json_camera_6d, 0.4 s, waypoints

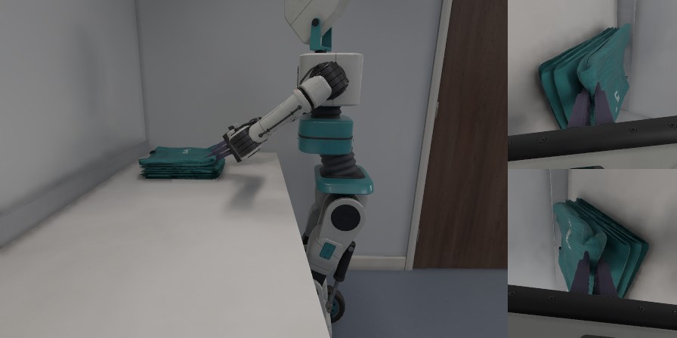R -192 -84 1555, -85 51 -13, 48 85 23, 9. L -193 -43 1402, -85 38 37, -48 -85 -22, 8. Base. Camera 399, 1 -97 -26
{"right": {"position": [-0.192, -0.084, 1.555], "rotation": [-0.225, -0.131, 0.966, 0.477, 0.849, 0.226], "gripper": 0.009}, "left": {"position": [-0.193, -0.043, 1.402], "rotation": [-0.227, 0.368, -0.902, -0.482, -0.847, -0.224], "gripper": 0.008}, "base": [0.000, 0.000, 0.000]}

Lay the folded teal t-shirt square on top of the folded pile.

{"right": {"position": [-0.187, -0.081, 1.556], "rotation": [-0.224, -0.130, 0.966, 0.485, 0.845, 0.226], "gripper": 0.006}, "left": {"position": [-0.189, -0.042, 1.402], "rotation": [-0.226, 0.367, -0.902, -0.481, -0.847, -0.224], "gripper": 0.005}, "base": [0.000, 0.000, 0.000]}
